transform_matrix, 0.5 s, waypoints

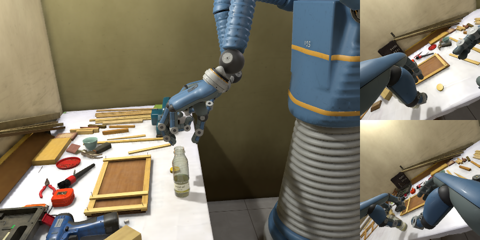R 677 131 202, 30 88 -38, 94 -33 -2, 80, tips 27 22 198, 42 128 200, 11 128 199, -18 65 107. L 738 309 165, 10 -1 -99, -99 6 -10, 54, tips 27 -35 198, 42 -115 199, 11 -115 199, -18 -65 107. Camera 848 1406 632, -9 -94 -34, -99 11 -7
right matrix: 0.143 0.943 0.302 0.677 0.348 -0.333 0.876 0.131 0.926 -0.020 -0.376 0.202; gripper: 0.080; thumb: 0.027 0.022 0.198; index: 0.042 0.128 0.200; middle: 0.011 0.128 0.199; ring: -0.018 0.065 0.107
left matrix: -0.058 -0.993 0.103 0.738 -0.998 0.057 -0.008 0.309 0.002 -0.103 -0.995 0.165; gripper: 0.054; thumb: 0.027 -0.035 0.198; index: 0.042 -0.115 0.199; middle: 0.011 -0.115 0.199; ring: -0.018 -0.065 0.107

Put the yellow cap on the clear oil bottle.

right matrix: 0.074 0.940 0.332 0.673 0.219 -0.340 0.914 0.173 0.973 0.005 -0.231 0.155; gripper: 0.081
left matrix: -0.054 -0.999 -0.001 0.771 -0.999 0.054 0.000 0.248 0.000 0.001 -1.000 0.094; gripper: 0.055; thumb: 0.027 -0.034 0.198
